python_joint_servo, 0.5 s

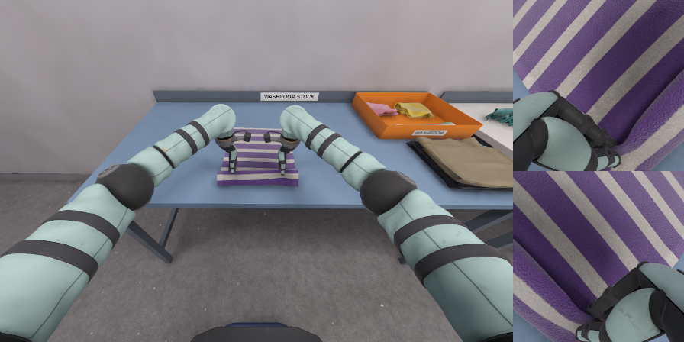R joints 83 24 -46 51 97 -115 75, 623 -95 840, -55 1 -84, 84 -1 -55, 0, tips 13 27 105, 18 41 105, 3 38 105. L joints 86 24 -52 48 101 -110 71, 627 88 841, -55 1 -84, -84 2 55, 0, tips 14 -30 105, 18 -43 106, 3 -41 105. Torso joints 179. Base. Head 0 34. Camera 193 0 1295, 69 0 -73, 0 -100 0
right.servo_j([1.443, 0.424, -0.806, 0.891, 1.700, -2.001, 1.312])
right.gripper.move(0.000)
right.move_thumb(0.013, 0.027, 0.105)
right.move_index(0.018, 0.041, 0.105)
right.move_middle(0.003, 0.038, 0.105)
left.servo_j([1.499, 0.423, -0.912, 0.830, 1.758, -1.917, 1.234])
left.gripper.move(0.000)
left.move_thumb(0.014, -0.030, 0.105)
left.move_index(0.018, -0.043, 0.106)
left.move_middle(0.003, -0.041, 0.105)
torso.move(0.179)
base.move(0.000, 0.000, 0.000)
head.move(0.000, 0.599)

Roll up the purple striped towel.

right.servo_j([1.459, 0.406, -0.802, 0.834, 1.700, -1.998, 1.282])
right.move_thumb(0.019, 0.069, 0.081)
right.move_index(0.014, 0.014, 0.089)
right.move_middle(0.005, 0.025, 0.097)
left.servo_j([1.516, 0.397, -0.909, 0.762, 1.758, -1.914, 1.198])
left.move_thumb(0.019, -0.070, 0.080)
left.move_index(0.014, -0.015, 0.089)
left.move_middle(0.005, -0.028, 0.097)
head.move(0.000, 0.597)
